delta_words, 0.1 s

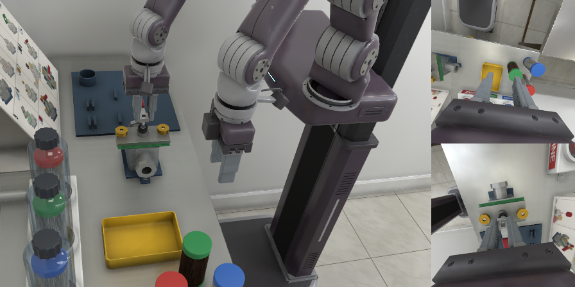R -70 695 886, -1 100 0, -96 -1 -28, 21. L 97 586 622, 1 100 0, 27 0 -96, 43. Base. Camera 1698, 9 65 76, 99 -14 0

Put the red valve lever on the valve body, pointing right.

R down 5 away 1 ccw 1 tipright 1 close 21 L right 0 B500500500
